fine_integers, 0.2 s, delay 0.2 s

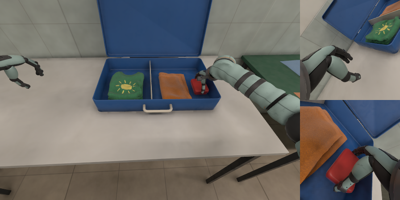R 697 -295 46, 0 0 -100, 100 -3 0, 81, tips 13 -14 101, 18 96 100, 4 96 102. L 560 369 220, 17 -3 -98, -93 33 -17, 44, tips 12 -11 104, 18 -67 105, 3 -68 105. Base. Head -3 36. Camera 192 -4 509, 66 -4 -75, -5 -100 1
69671,-29514,4570,-22498,-21923,-5,8060,1280,-1448,10051,1767,9593,9998,358,9556,10151,56032,36912,21952,-17346,24619,-1834,4400,1226,-1081,10429,1796,-6728,10522,306,-6754,10524,0,0,0,-519,6269

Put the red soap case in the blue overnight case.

69677,-29420,3215,-22499,-21934,-19,8060,1235,-289,10345,1681,8714,10310,373,9114,10248,56014,36903,21962,-17347,24622,-1845,4420,1238,-1056,10429,1792,-6747,10523,309,-6760,10520,13,-19,0,-511,6276
